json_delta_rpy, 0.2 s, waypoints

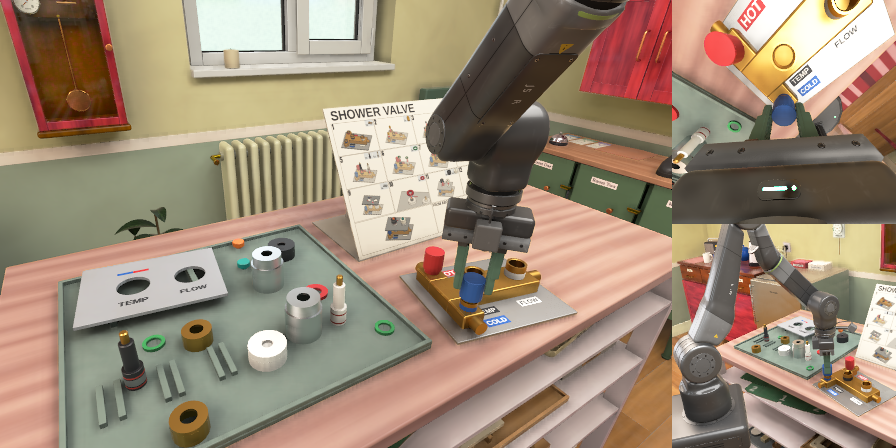R 467 52 78, 0 0 -100, -27 -96 0, 32. Base. Camera -36 252 418, 89 1 -45, 3 -100 3

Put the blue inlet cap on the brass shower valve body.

{"arm": {"position": {"x": 0.1, "y": -0.2, "z": -7.5}, "rotation": {"roll": 0.0, "pitch": -0.1, "yaw": 0.0}, "grip": 0.20}}
